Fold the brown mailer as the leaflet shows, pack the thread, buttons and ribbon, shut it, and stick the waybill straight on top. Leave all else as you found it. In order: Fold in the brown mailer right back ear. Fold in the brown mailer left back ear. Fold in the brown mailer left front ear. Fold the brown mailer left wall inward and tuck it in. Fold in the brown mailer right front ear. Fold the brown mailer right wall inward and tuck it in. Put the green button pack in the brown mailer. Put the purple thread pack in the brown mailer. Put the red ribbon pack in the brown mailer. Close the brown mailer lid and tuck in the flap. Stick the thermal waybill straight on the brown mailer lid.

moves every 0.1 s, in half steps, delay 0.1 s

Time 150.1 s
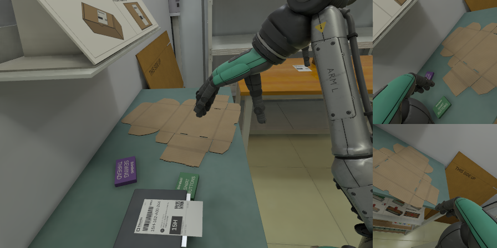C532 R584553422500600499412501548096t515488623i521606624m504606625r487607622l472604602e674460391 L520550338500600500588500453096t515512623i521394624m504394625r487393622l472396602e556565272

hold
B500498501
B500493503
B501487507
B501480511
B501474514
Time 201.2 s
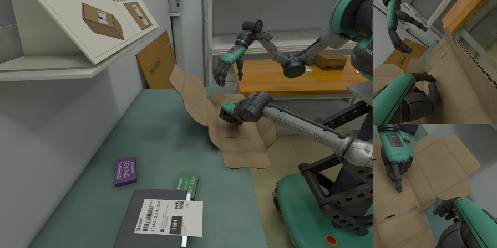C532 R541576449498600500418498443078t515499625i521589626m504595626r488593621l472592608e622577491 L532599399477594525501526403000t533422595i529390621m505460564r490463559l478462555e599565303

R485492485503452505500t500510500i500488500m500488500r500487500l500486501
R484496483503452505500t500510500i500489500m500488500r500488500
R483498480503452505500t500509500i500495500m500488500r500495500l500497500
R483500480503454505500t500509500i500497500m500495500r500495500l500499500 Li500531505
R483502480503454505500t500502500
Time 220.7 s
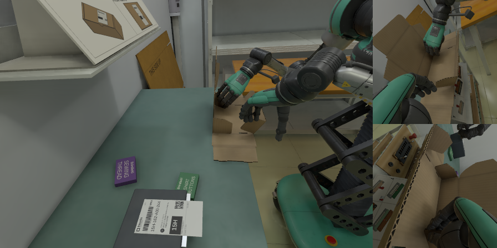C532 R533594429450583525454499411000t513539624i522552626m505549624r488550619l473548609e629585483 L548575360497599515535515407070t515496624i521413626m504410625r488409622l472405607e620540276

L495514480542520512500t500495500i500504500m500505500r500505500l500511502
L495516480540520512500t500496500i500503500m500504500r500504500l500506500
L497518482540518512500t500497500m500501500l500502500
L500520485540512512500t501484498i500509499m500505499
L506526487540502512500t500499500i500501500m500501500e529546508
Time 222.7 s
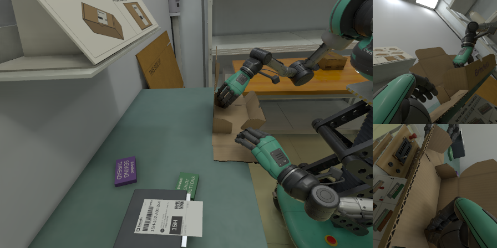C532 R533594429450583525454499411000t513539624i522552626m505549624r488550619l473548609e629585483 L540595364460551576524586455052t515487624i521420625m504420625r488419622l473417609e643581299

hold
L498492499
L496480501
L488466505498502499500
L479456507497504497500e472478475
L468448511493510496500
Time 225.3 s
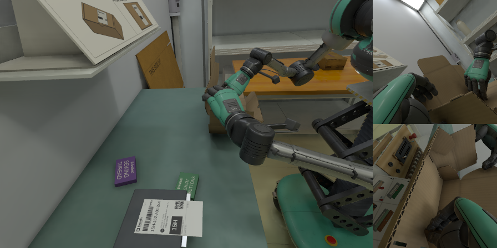C532 R533594429450583525454499411000t513539624i522552626m505549624r488550619l473548609e629585483 L520569376484562577513579440052t515486625i521420625m504420625r488418621l471418609e607569300

L511514484496516499500t501500500l506496499
L517508492494518500500l506496499
L513502504490522499500r499501500l506497499
L508500517486526498500l506498499
L499498527488522499500r499501500
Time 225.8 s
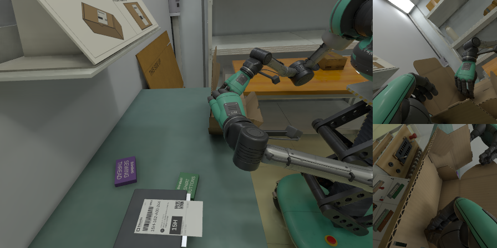C532 R533594428450583525454500411000t513538624i522552626m505549624r488550619l473548609e629585483 L523569373496566575503575434053t515487625i521420625m504420625r488417622l473417609e602566301

L491500533494514498500t501498499r499501500l505497500
L488492528504502499500l505498500
L490492526511492499500r498500500
L496492522513488499500l504498499
L499496518512488501500l504498499e518514495
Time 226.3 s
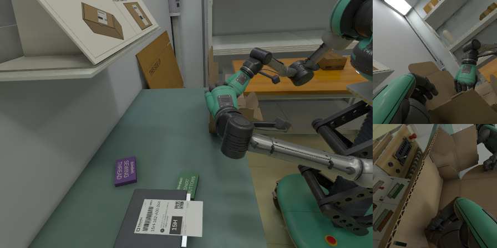C532 R533594429450583525454499411000t513539624i521552626m505549624r488550619l473548609e629585483 L522567380496563577504578437052t516487624i521420625m504420625r488421621l473416609e600567305

L498498514t499499500
L498500508502498501500r497496501
Lr497495501
Lt500497501
Lt500497501r497494500
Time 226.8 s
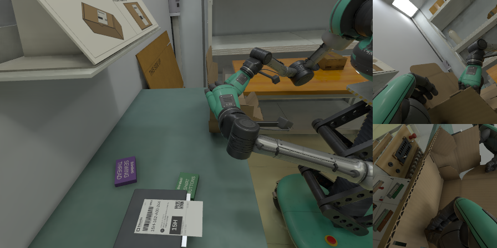C532 R533594429450583525454499411000t513539624i522552626m505549624r488550619l473548609e629585483 L522567381493561579506579439053t515488624i521420625m504420625r488422622l473416609e601568304

hold
L496504499498502499500r497494500
L495508490496504501500r497494500
L493514481494506500500r497494500l505499499
L491518472494508500500
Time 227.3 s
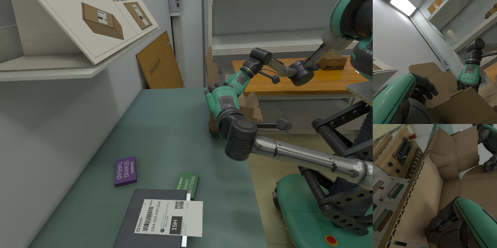C532 R533594429450583525454499411000t513539624i522552626m505549624r488550619l473548609e629585483 L521569379496563577504577437051t515486625i521420625m504420625r487419622l473415609e600567304

L491522466494506500500t500498499l504500499
L491526466494504500500l505502499
L493526473496502499500r498502500l505504500
L495522482496502499500r498504500l505504500
R498530499 L495516488t500501500r498506500l505505500
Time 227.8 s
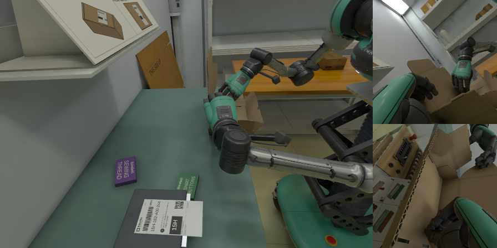C532 R533594428450583525454499411000t513539624i522552626m505550624r488550619l473548609e629585483 L521573372499567574500574433050t515485624i521420625m504420625r487413622l473415608e598565305

L495510494499500498500r498507500
Lr498507500l504505500
Lr498507500l504505501
hold
L494510492507494498500r499505500
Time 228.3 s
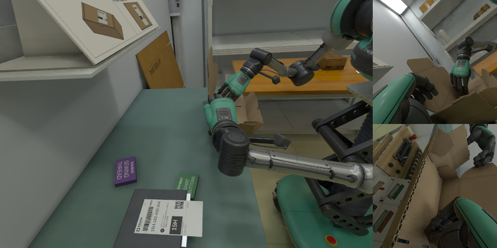C532 R533594428450583525454499411000t512539624i522552626m505550624r488550619l473548609e629585483 L520573371499567574499574433052t515486624i521420625m504420625r487419622l473420609e598565305

L493510488513490498500t501500501l504501500
L494508486515488498500
L496506486515488500500r500499500l498497500
L505504491511494499500r501497500l499496500
L516502496502500499500l498497500
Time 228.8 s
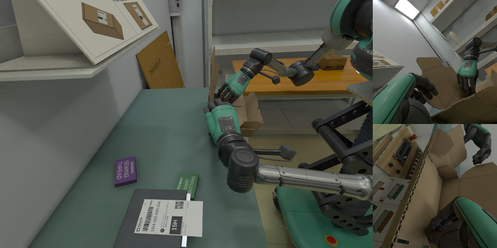C532 R533594428450583525454499411000t513539624i522552626m505550624r488550619l473548609e629585483 L520574368493558581505582442052t515487625i521420625m504420625r487421622l474418609e603569304

L517498505492506500500t500500499
L516494511485512500500
L511490520480516498500
L503488524478516498500t500499500e470468497
L496490520482512499500e472474502
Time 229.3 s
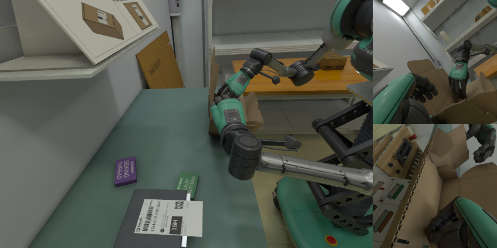C532 R533594428450583525454499411000t513539624i522552626m505550624r488550619l473548609e629585483 L525572372501569573499573431053t515488624i521420625m504420625r487420621l473418609e601564301

L490496512490506499500t500498500e479486508
L480498511
L472498509
L474498509
L479500507t500498500l499499500
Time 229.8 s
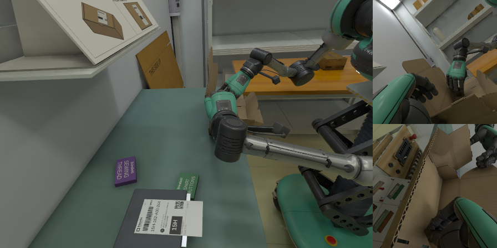C532 R533594428450583525454499411000t513539624i522552626m505550624r488550619l473548609e629585483 L521571374504572569497569428053t515487624i521420625m504420625r487419621l474418610e595562305

hold
L493502502l498498499
Ll497499499
hold
L495502503l497498500
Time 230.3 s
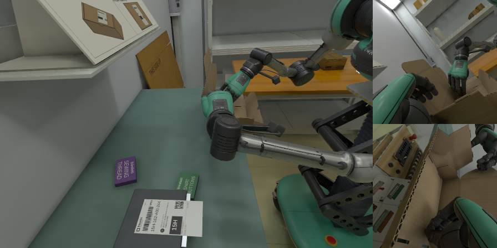C532 R533594428450583525454499411000t513539624i522552626m505550624r488550619l473548609e629585483 L520571375503572569497569428052t515487624i521420625m504420625r487419621l473418609e594562306

L495498509504498499500t499498500l498499500
L497492516509494498500
L502488523513488499500l498499500
L504486528516480501500
L508488531521476500500
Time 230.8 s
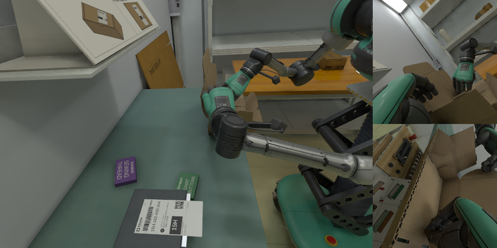C532 R533594428450583525454499411000t513539624i522552626m505550624r488550619l473548609e629585483 L521568379496565576503576435052t514487624i521420625m504420625r487419622l473418609e599566305

L509488534521478500500t501498501
L512490539516486501500l498498500
L518496545512496501500t502498500e517520507
L524508547508508500500t503498500e504514514
L527520543504518499500l499499501e494512521
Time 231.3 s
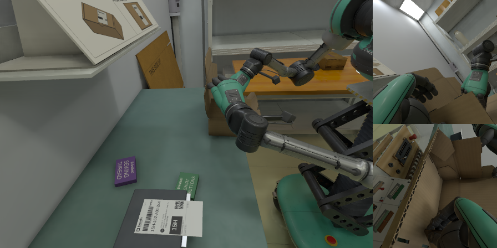C532 R533594428450583525454499411000t513539624i522552626m505550624r488550619l473548609e629585483 L526565390489554583507584446052t512487625i521420625m504420625r487419621l471416609e605572306

L526532539501520498500t505498500l500500501e491512522
L522538533498516499500l502502500e494510519
L513532518498510499500t505501500
L506522502501506498500t503499500i500503500m500503500r500503500
L502516480509508496500t501501501i500505500m500505500r500505500l500505500
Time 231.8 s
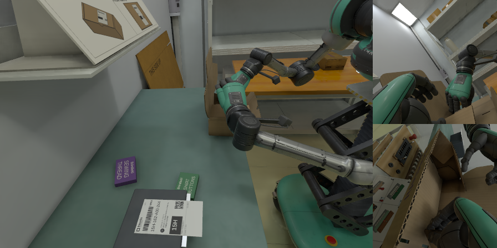C532 R533594428450583525454499411000t512539624i522552626m505550624r488550619l473548609e629585483 L531570395498554584500584446042t514477623i521420625m504420625r487420622l473417609e604574309

L497510460518512497500i500505500m500505500r500505500
L492514448520512497500t500501501i500501500m500501500l500505500
L492522450519510499500t500504501i500502500m500502500
L491528460515508498500t500505500
L491526472511506499500t500507501
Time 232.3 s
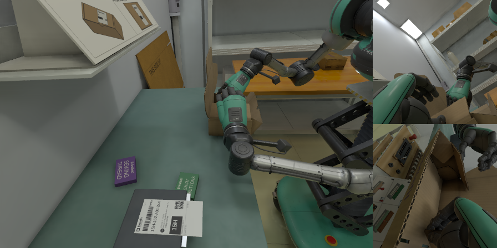C532 R533594428450583525454499411000t512539624i522552626m505550624r488550619l473548609e629585483 L531573384507540592497592460034t515474624i521426625m504426625r487425622l473423609e604576313

L494520486t499510501
Lt499513502
Lt499514501
Lt499516501
Lt499519501i500499500m500498500r500499500l500499500
L498510501490502497500t499523501i500496500m500496500r500497500l500497500
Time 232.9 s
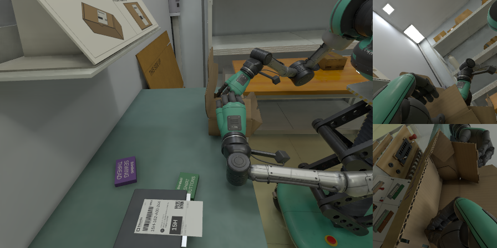C532 R533594428450583525454499411000t512539624i522552626m505550624r488550619l473548609e629585483 L531574382508538592496593463032t516473623i521426625m504426625r487425622l473423609e603576314

L497512503479504494500t499525501
L497514503467504492500t499526501i500498500l500498500e489474472
L499516504459506492500t500528501e487466467
L499520504454506493500t500530501
L500522506452506492500t502531501
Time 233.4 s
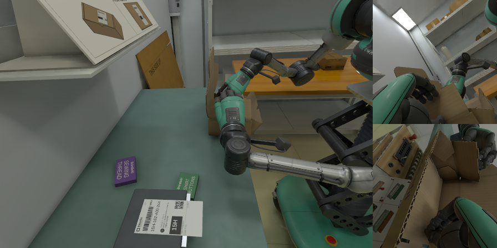C532 R533594428450583525454499411000t512539624i522552626m505550624r488550619l473548609e629585483 L531574383513559580498581441038t513475622i521423625m504422625r487422622l473420609e599568307

L502526507455504489500t503533500
L505530506462500489500t504537499i500497500m500496500r500497500l500496500
L512534503477492487500t506544496i500491500m499489500r500491500l500491500
L518536501489484486500t508544495i500491500m499487500l500494500
L524544503498478485500t511539495r500494500
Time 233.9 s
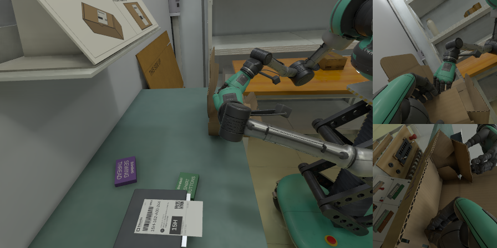C532 R533594428450583525454499411000t512539624i522552626m505550624r488550619l473548609e629585483 L532574383515579560505560420059t506490624i521417625m504416625r487416622l473413609e599562302

L523536507506474485500t515518496m500499500l500498500
L516516501508472488500t506495503i500501500m501501500e550506463
L519514499508472488500t502488505i500503500m501502500
L521514500507470490500t499483506i500501500m500499500r500498500l500499499
R499528502 L521516500506470493500t497481505i500495500m500496500r500495500l500497499
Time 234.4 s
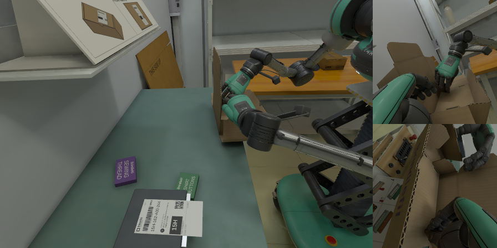C532 R533594428450583525455499411000t512539624i522552626m504550625r488550619l472548609e629586483 L538579382509576564530559425092t518520620i521415625m504412625r487412622l473410609e612564291

L524516503505470497500t498483504i500491500m500494500r500493500
R499530502 L526516505504468499500t499485503i500492500m500495500l499493497
L526516505504468499500t500486502l499496498
L523516507504470499500t502490502i500499500l499496499
L512510508504480499500t503487503i500505500m500503500r500507500l499503501e530498490
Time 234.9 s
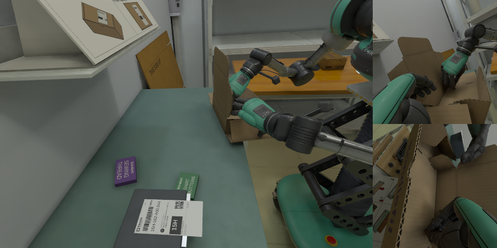C532 R533595428450583525454499411000t512539624i522552626m504550625r488550619l472548609e629586483 L544581381491575565551560438087t512508623i521406625m504406625r487405622l473408608e625557281

L504508509t504482503i500509500m500505500e523532513
Lt505480503i500509500m500506500e521552527
Lt506493501i500494500m500497500r500494500l500496498e523560534
L495506509t507493501i500491500l500494498e523564542
Lt508493501e523564548
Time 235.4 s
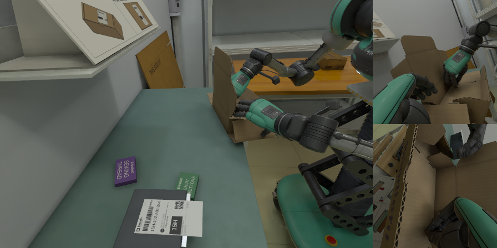C532 R533595428450583525454499411000t512539624i522552626m504550625r488550619l472548609e629586483 L546582381488575565554560441083t510506623i521410626m504408625r487408622l472408608e631568287

L497508510502494501500t507496502i500503500m500504500r500504500l500503501e529554544
L502510513504478501500t506496501i500504500l500503501e538530521
L507512519503464503500t505496501i500504500l500503501e546514505
L506508523505458504500t505489503i500501500m499500500r500504500l499502501e553530524
L501504525505460504500t506480504i500504501m500501500e561558563
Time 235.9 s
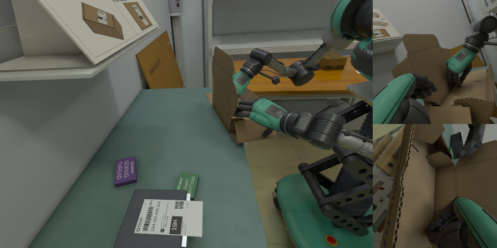C532 R533595428450583525454499411000t511539624i522552626m504550625r488550619l472548609e629585483 L547583382475575561563561451086t509511622i521410626m504411625r487410622l473409608e640575292

L494502521503468503500t506470504i500508501m500504500e552564580
L489502518502476499500t510470505i500507500m500503500e533552574
L485504508500482494500t505483500i500505499m500503499r500501500l500501500
L482502503496488493500t502490498i500506499m500506499r500505500l500504500
L482502503494490492500t501489497i500509499m500509499
